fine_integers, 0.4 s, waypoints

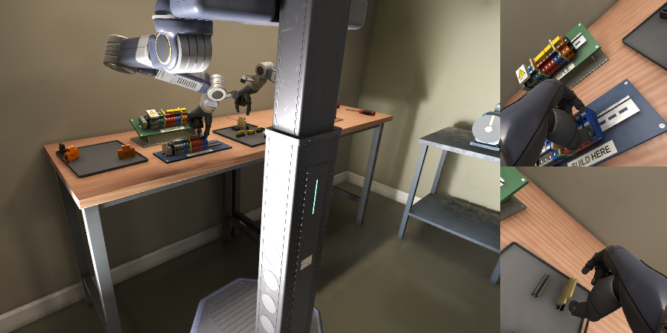R 555 -355 913, 4 0 -100, 100 7 4, 33, tips 15 13 124, 16 79 125, 6 44 74, -10 40 66, -22 39 60. L 416 -40 881, 5 0 -100, -100 1 -5, 12, tips 14 -28 123, 15 -64 125, 7 -45 63, -10 -43 57, -22 -42 51. Base. Camera -579 570 1235, 70 -60 -39, -65 -76 3
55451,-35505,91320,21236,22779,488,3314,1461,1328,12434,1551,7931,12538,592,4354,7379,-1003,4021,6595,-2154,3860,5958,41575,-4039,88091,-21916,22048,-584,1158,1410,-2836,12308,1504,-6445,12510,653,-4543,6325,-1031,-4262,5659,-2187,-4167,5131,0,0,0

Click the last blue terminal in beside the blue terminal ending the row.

55722,-35458,91154,21296,22719,449,3363,1471,1319,12435,1568,7916,12542,569,4342,7308,-1006,4026,6598,-2129,3854,5959,41533,-3728,86598,-21937,22019,-398,0,1704,-4881,11775,1913,-4398,11834,676,-4430,6414,-1054,-4247,5731,-2159,-4142,5154,66,-20,3
